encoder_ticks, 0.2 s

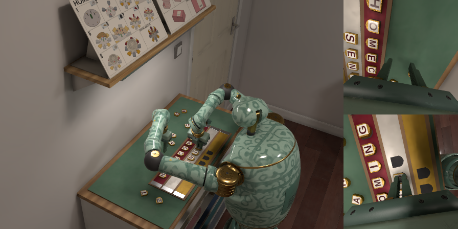R joints 113 17 -98 113 138 -122 42, 419 -75 39, 2 -28 -96, -100 -10 0, 8. L joints 109 24 -89 88 132 -114 18, 557 99 71, 1 0 -100, 99 10 1, 46. Torso joints 208. Base. Camera -316 1269 1407, 45 -65 -61, -81 -59 3
3331,2238,936,3335,3613,663,2522,8,3288,2326,1040,3053,3545,747,2250,46,208,0,0,2048

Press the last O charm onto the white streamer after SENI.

3350,2262,948,3337,3631,653,2493,48,3290,2326,1039,3054,3547,746,2252,46,208,0,0,2048
